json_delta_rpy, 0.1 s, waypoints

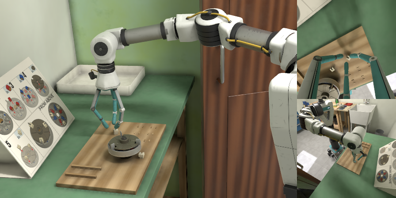R 730 -93 56, 0 0 -100, -57 -82 0, 25, tips 0 -19 200, 16 10 200, -17 9 199. Base. Camera -205 874 722, 57 -72 -40, -80 -60 -6

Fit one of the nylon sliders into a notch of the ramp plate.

{"arm": {"position": {"x": -0.4, "y": -0.2, "z": -4.2}, "thumb": {"thumb_x": 0.0, "thumb_y": 0.2, "thumb_z": 0.4}, "index": {"index_x": 0.4, "index_y": 0.1, "index_z": 0.1}, "middle": {"middle_x": -0.4, "middle_y": 0.1, "middle_z": 0.1}}, "base": {"forward": -0.2, "left": -0.6, "turn_left": 0.0}}
